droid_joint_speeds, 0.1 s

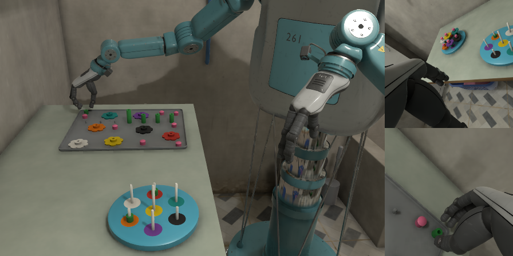R joints 5 48 20 64 38 -49 12, 390 -694 821, 0 -1 -100, 75 -66 0, 25, tips 15 27 125, 24 67 126, 6 67 125. L joints 37 29 -47 139 17 -113 58, 388 132 991, 0 0 -100, -100 0 0, 96, tips 15 12 123, 21 -106 124, 4 -106 125. Torso joints 353. Base. Camera 931 357 1290, -65 -61 -44, -69 72 2

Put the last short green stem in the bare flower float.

[0.03, -0.02, -0.03, -0.07, -0.01, 0.06, -0.03, 0.74, 0.000, 0.000, 0.000, 0.000, 0.000, 0.000, 0.000, 0.000, 0.000, 0.00, 0.00, 0.00, 0.00, 0.00, 0.00, 0.00, 0.00, 0.000, 0.000, 0.000, 0.000, 0.000, 0.000, 0.000, 0.000, 0.000, 0.000, 0.000, 0.000, 0.00]
